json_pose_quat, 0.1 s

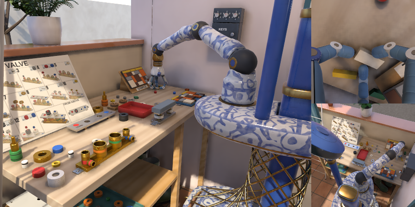R 613 -258 785, -1 -1 -100, 99 10 -1, 33, tips 0 -25 133, 21 12 133, -21 13 133. Base. Camera -121 1042 1193, 47 -82 -32, -86 -50 3
{"arm": {"position": [0.613, -0.258, 0.785], "rotation": [0.001, 0.671, 0.742, -0.006], "gripper": 0.033, "thumb": [0.000, -0.025, 0.133], "index": [0.021, 0.012, 0.133], "middle": [-0.021, 0.013, 0.133]}, "base": [0.000, 0.000, 0.000]}

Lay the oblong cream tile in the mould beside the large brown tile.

{"arm": {"gripper": 0.032, "thumb": [0.000, -0.023, 0.133], "index": [0.020, 0.012, 0.133], "middle": [-0.020, 0.012, 0.133]}}
